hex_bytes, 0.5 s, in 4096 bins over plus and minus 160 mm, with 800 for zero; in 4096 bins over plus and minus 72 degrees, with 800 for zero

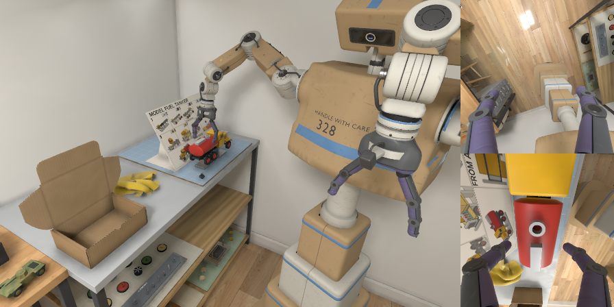R -106 534 1178, -9 98 -15, 88 1 -47, 88, tips 0 -52 146, 0 52 147. L 268 312 404, 0 100 0, -66 0 75, 126, tips 0 75 146, 0 -74 147. Base. Camera 690, 1 46 89, 100 -3 0

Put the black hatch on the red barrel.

7D68007158008008004CF800800800800800800800800800800800800000800800800800800800800800800
